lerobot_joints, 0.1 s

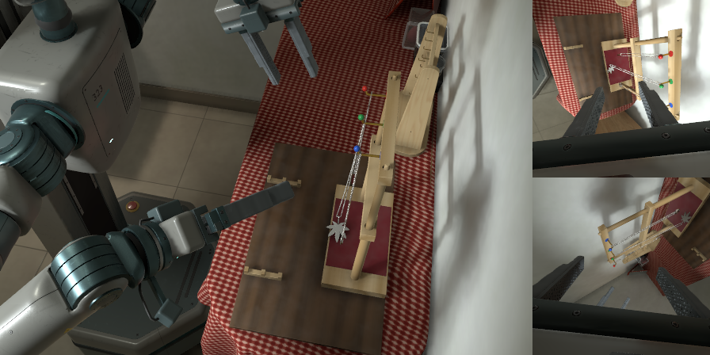R joints 106 88 -74 127 123 -45 -68, 501 -292 458, 58 75 -33, -61 12 -78, 128. L joints 151 12 -109 103 -57 75 -9, 503 -21 472, 42 1 -91, 91 2 42, 60. Torso joints 597. Base. Camera 616 -713 1113, -13 58 -80, 97 22 0
{"right_j1.pos": 105.8, "right_j2.pos": 88.2, "right_j3.pos": -73.5, "right_j4.pos": 126.9, "right_j5.pos": 122.7, "right_j6.pos": -45.2, "right_j7.pos": -67.7, "right_grip.pos": 100, "left_j1.pos": 151.2, "left_j2.pos": 12.0, "left_j3.pos": -109.1, "left_j4.pos": 102.9, "left_j5.pos": -56.5, "left_j6.pos": 74.6, "left_j7.pos": -8.7, "left_grip.pos": 47, "t1.pos": 597.4, "forward.pos": 0.0, "left.pos": 0.0, "turn_left.pos": 0.0}

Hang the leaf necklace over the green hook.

{"done": true}
